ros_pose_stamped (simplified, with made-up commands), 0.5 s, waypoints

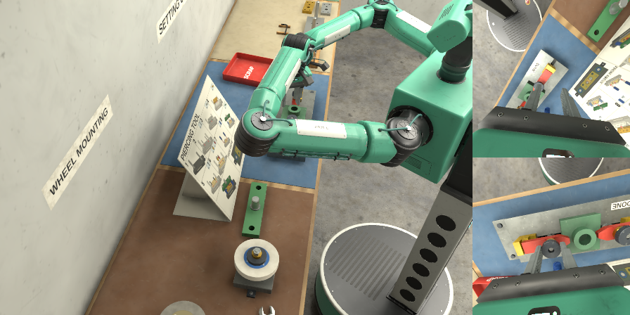R 560 12 993, 0 0 -100, -48 88 0, 36. L 459 205 1114, 0 -1 -100, 58 81 0, 40. Base. Camera -212 1231 2056, 47 -53 -71, -75 -67 0
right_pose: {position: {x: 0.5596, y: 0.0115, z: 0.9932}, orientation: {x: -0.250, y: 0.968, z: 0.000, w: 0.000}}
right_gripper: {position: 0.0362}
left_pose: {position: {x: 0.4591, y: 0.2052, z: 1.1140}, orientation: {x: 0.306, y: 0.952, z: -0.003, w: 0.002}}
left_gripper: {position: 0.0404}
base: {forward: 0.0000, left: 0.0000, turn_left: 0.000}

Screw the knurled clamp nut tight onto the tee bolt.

right_pose: {position: {x: 0.5593, y: 0.0111, z: 0.9913}, orientation: {x: 0.339, y: 0.941, z: 0.000, w: 0.000}}
right_gripper: {position: 0.0004}
left_pose: {position: {x: 0.4593, y: 0.2055, z: 1.1136}, orientation: {x: 0.306, y: 0.952, z: -0.003, w: 0.003}}
